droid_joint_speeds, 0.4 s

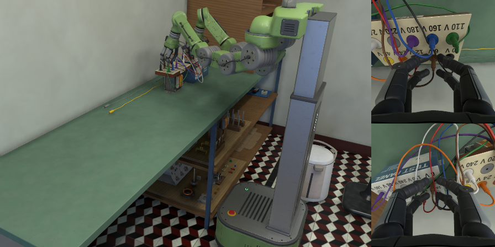R joints 10 24 70 36 120 146 35, 640 -303 188, 28 -7 -96, 25 97 0, 13, tips 18 -14 147, 18 14 147, -18 14 147, -18 -15 147. L joints -27 64 11 47 122 136 59, 691 -84 187, 29 -2 -96, 8 100 0, 13, tips 19 14 147, 18 -15 146, -18 -15 146, -18 15 146. Torso joints 588. Base. Camera -296 1588 742, 41 -80 -44, -88 -47 3

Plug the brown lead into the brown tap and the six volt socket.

[0.00, 0.00, 0.00, 0.00, 0.00, 0.00, 0.00, 1.00, 0.000, 0.012, 0.000, 0.000, -0.012, 0.000, 0.000, -0.012, 0.000, 0.000, 0.015, 0.000, 0.00, 0.00, 0.00, 0.00, 0.00, 0.00, 0.00, 1.00, 0.000, -0.008, 0.001, 0.000, 0.008, 0.000, 0.000, 0.008, 0.000, 0.000, -0.008, 0.000, 0.000, 0.000, 0.000, 0.000]
